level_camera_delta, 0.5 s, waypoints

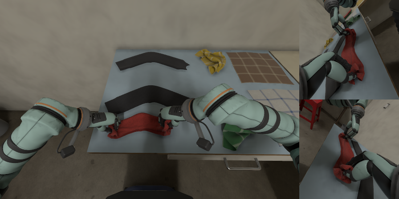R 61 396 173, 1 100 0, -90 1 44, 0, tips 14 36 103, 19 47 105, 3 45 103. L -129 424 170, 6 100 3, -88 7 -46, 1, tips 13 -29 105, 17 -42 105, 7 -42 105. Base. Head 0 38. Camera 567, 0 82 58, 100 0 0

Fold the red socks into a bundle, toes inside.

R482485508497491493500t503525486i497482491m501493496 L500501500502500496499t504466482i498520488m497509494 B500500500 E501500
